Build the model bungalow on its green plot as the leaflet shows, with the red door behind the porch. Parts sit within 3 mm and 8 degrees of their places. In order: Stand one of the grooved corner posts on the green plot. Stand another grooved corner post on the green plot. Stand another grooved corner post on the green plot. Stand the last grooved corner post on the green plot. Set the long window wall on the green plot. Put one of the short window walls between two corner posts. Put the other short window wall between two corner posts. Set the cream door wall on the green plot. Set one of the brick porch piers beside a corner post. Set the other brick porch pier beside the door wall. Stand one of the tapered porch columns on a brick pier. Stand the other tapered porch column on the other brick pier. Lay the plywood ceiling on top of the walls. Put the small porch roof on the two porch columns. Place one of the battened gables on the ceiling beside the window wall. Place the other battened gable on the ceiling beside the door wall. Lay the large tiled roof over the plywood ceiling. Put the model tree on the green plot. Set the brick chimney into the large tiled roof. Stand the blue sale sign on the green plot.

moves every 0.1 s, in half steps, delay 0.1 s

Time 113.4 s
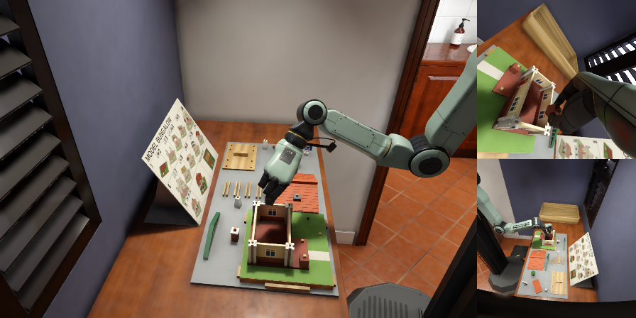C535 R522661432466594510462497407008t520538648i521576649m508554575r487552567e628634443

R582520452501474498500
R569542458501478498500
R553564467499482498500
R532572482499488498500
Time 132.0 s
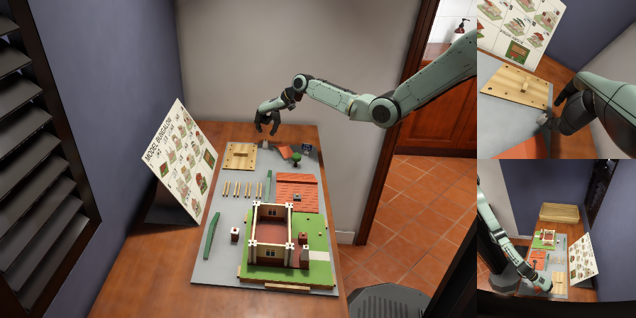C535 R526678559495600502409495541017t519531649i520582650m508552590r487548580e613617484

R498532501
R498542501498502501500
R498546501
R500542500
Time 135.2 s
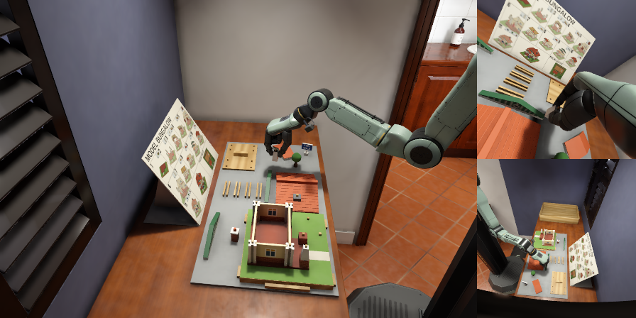C535 R532674509496600502406495534002t519542649i521573650m508554575r486552567e633634453

R512480396498494499500
R512480396498494499500
R512482396499494498500
R512480396499494498500
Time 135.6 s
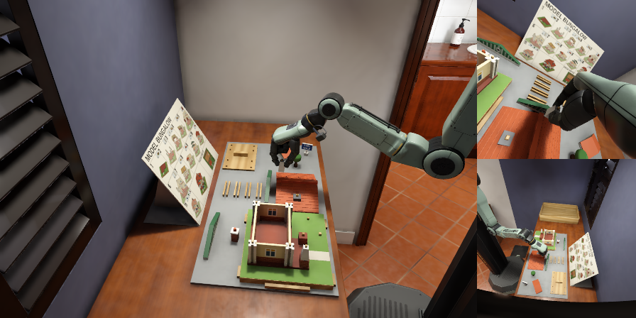C535 R535669486496600501405496530002t519542649i521573650m508554575r486552567e642636444

R515480397498494499500
R513480398498494499500
R512480396498494499500
R512482396498492499500
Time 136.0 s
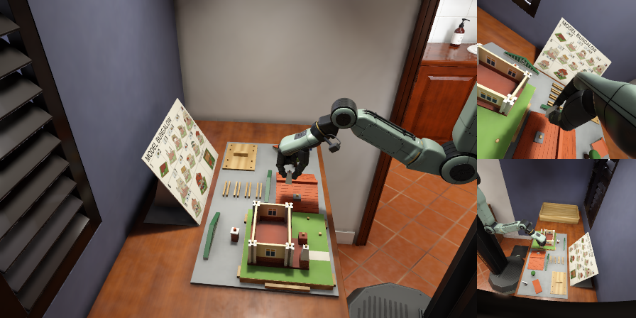C535 R538664463497600502403496526002t519542649i521573650m508554575r486552567e649636439

R513488398
R513498398498494499500
R513514398498494499500
R512528402498494499500t503515495
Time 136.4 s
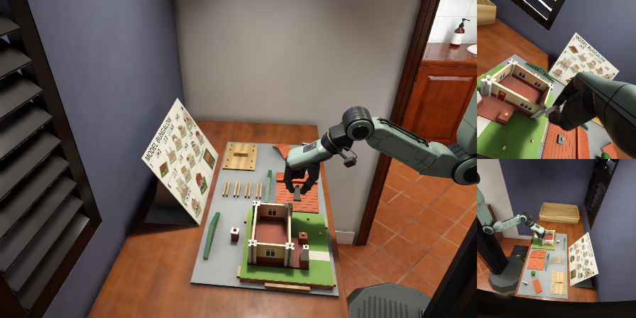C535 R541662440497600501402497522002t519542649i521573650m508554575r486552567e653636439

R510536415498494501500
R507538433498496501500
R505538461
R503532482
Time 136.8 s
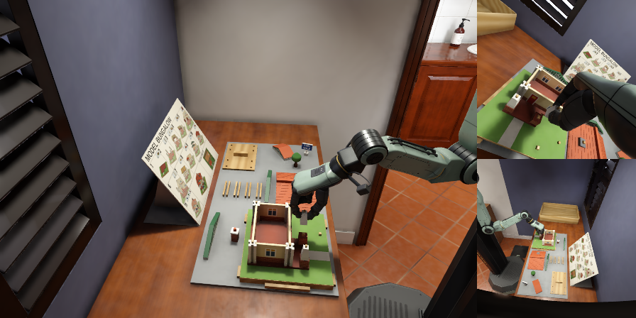C535 R543669421497600501402497518002t520543648i521573650m508554575r486552567e656636440

R501520496
R500506500500498500500
hold
hold
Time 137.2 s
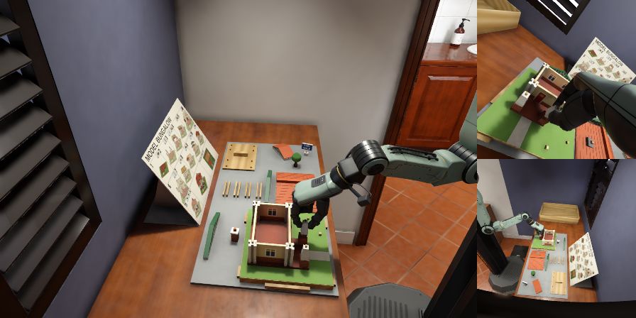C535 R543673419497600501402497518002t520543648i521573650m508554575r486552567e656636440

hold
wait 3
R501502502
R501504502499502502500
R501508502
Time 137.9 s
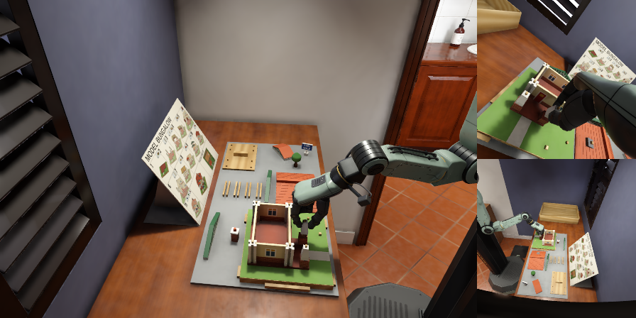C535 R543674419497600501402497518002t520543648i521573650m508554575r486552567e657636440

R500510500500500500500
R500510500
R500508500
R500508500
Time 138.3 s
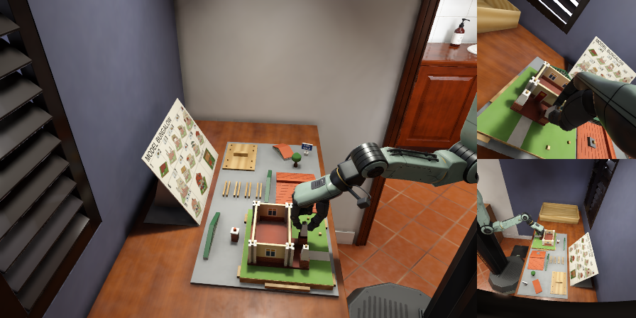C535 R543676419497600500402497518002t520543648i521573650m508554575r486552567e657636440

R500510500
R500510500
R500506500
R500502500
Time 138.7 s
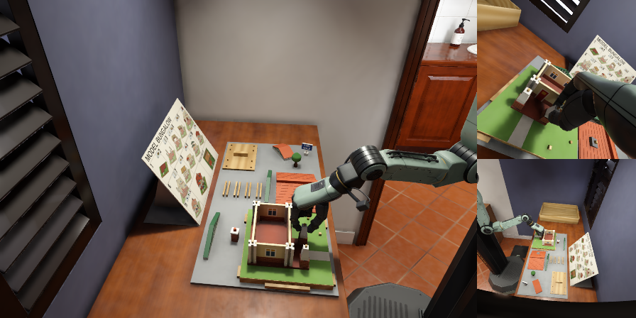C535 R543678419497600500402497518002t520543648i521573650m508554575r486552567e658636440

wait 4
R500500500t501507498i501493498
R500498500t500501500i500499500
Rt500499500i500501500
hold
Rt500499500i500501500
hold
Rt500495500i499505500m500500501r500500501
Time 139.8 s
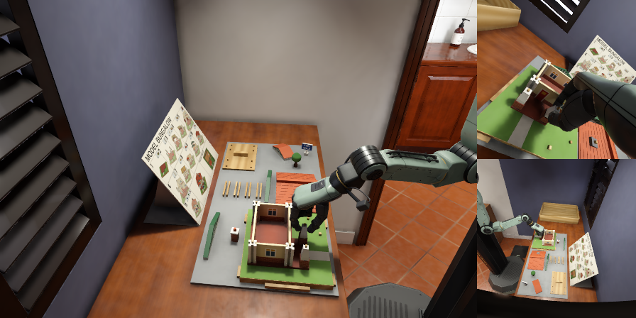C535 R543677419497600500402497518005t520540649i521575650m508554575r486552567e658636440

Rt500491500i499507500m500500502r500498505
Rt500493500i499506500m500499509r500499506
Ri500502500m500499506r500499506
Ri500499500m500499509r501499506
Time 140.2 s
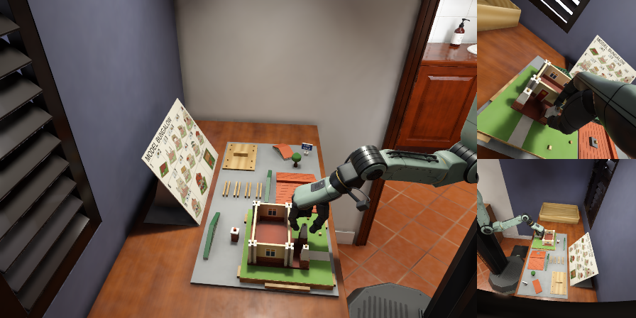C535 R543677419497600500402497518015t520533649i520581650m508553578r486551572e658636440

R500496500m500500506r501498505
R500480500m499500506r501498505
R501462502t500498500i500501500
R494452516t500495500i499504500
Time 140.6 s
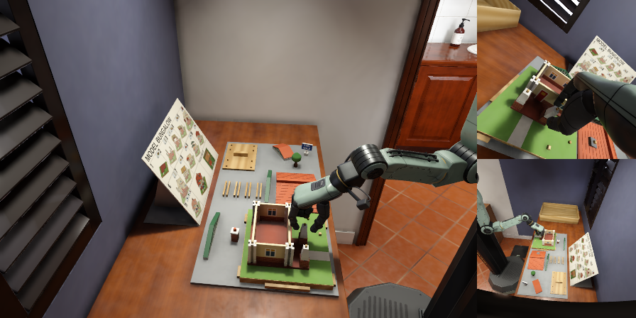C535 R543675419496600500402496518015t520532649i520581650m508552588r487549578e657636440

R487454533502500499500t500491500i499508500m500500501
R477468561504500499500t500489500i499510500
R467484585504500499500t500489500i500511500
R464496595504500499500t500489500i500511500
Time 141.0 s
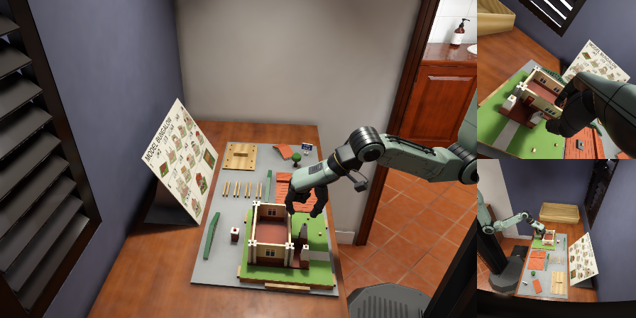C535 R541666427497600501402496518027t519524649i520588650m508552589r487548580e654636439

R464502595504498499500t500489500i500511500
R466510594506498498500
R466514594506500500500
R466514594506500500500
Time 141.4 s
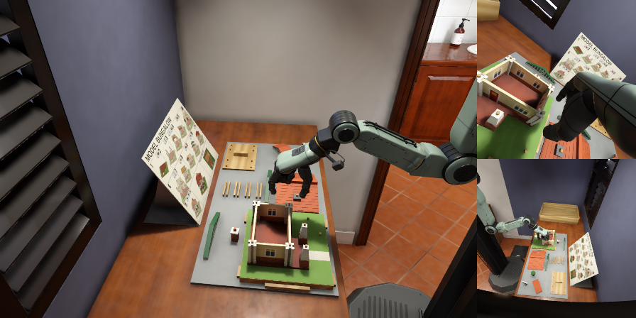C535 R533667448498600504401498516046t519512649i520601650m508552590r487548580e646636439

R466516594
R464516595504500501500
R464516595506500500500
R466516594506500500500
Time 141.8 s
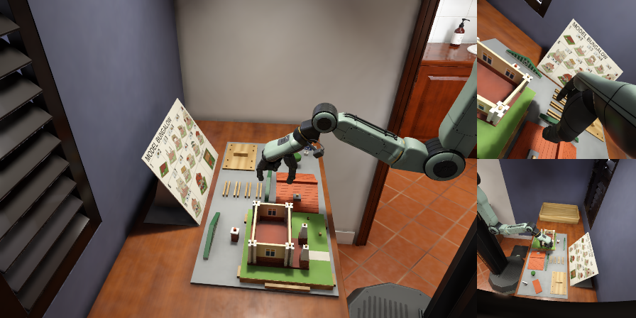C535 R525670470498600506401497516048t519510649i520602650m508552590r487548580e637635443

R465516592504500501500
R465514592504500501500
R466514594506500500500
R464516595506500500500
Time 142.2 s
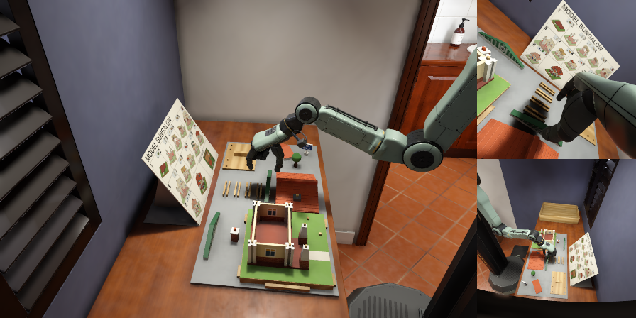C535 R517674491499600509401498515048t519510649i520602650m508552590r487548580e626632451

R465516592506500500500
R465516592
R465516592504498501500
R465514592506498500500
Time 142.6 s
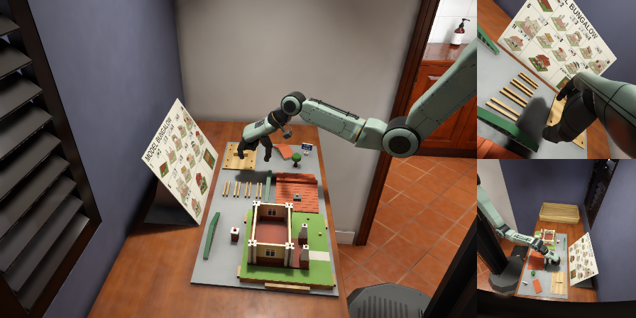C535 R510677512500599512401498515048t519510649i520602650m508552590r487548580e614626461

R465514592
R467514585504500501500
R470512574504500501500
R476510558504500501500
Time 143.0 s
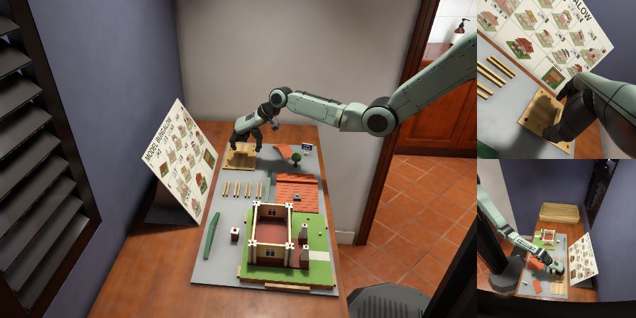C535 R502681533500599515401498514048t519510649i520602650m508552590r487548580e602616474

R482506543504500501500
R489502520
R497500503
hold
